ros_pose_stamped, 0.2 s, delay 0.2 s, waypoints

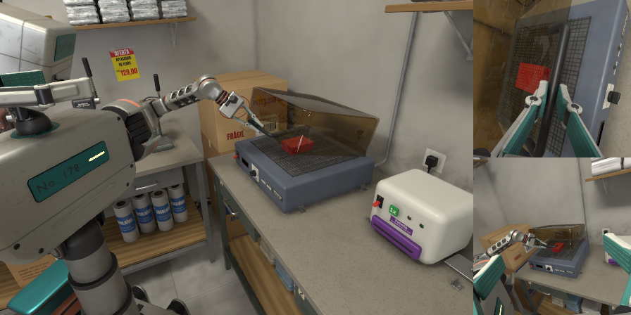R 307 -83 1534, 25 97 -7, 97 -25 -1, 144. L 360 674 1171, 67 26 -69, -51 -52 -69, 15. Camera 725 -390 1613, -36 81 -46, 93 37 -7
right_pose: {position: {x: 0.3067, y: -0.0832, z: 1.5338}, orientation: {x: -0.582, y: -0.443, z: -0.537, w: 0.421}}
right_gripper: {position: 0.1439}
left_pose: {position: {x: 0.3599, y: 0.6738, z: 1.1712}, orientation: {x: -0.829, y: 0.398, z: -0.270, w: 0.285}}
left_gripper: {position: 0.0151}

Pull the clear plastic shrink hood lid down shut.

right_pose: {position: {x: 0.3077, y: -0.0825, z: 1.5338}, orientation: {x: -0.582, y: -0.443, z: -0.537, w: 0.420}}
left_pose: {position: {x: 0.3447, y: 0.6572, z: 1.0802}, orientation: {x: -0.836, y: 0.403, z: -0.261, w: 0.265}}
left_gripper: {position: 0.0085}
